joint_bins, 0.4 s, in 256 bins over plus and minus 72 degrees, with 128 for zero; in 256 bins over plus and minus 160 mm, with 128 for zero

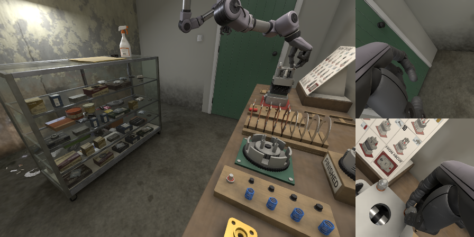R joints -13 15 98 -11 -57 47, 395 -411 1035, 0 1 -100, 81 -59 -1, 6, tips 14 35 125, 21 57 126, 5 54 125, -12 42 56, -28 40 51. L joints -5 14 126 10 -83 8, 430 315 1196, 0 0 -100, -100 0 0, 13, tips 15 -27 109, 23 -66 110, 5 -43 74, -11 -40 66, -27 -37 59. Torso joints 772. Base. Camera -475 -995 1143, 29 84 -46, 94 -33 1

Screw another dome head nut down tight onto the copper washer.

152 113 104 98 79 203 0 128 128 128 128 128 128 128 128 128 128 128 128 128 128 128 128 128 128 128 128 128 35 128 128 128 128 128 128 128 128 128 128 128 128 128 128 128 128 128 128 128
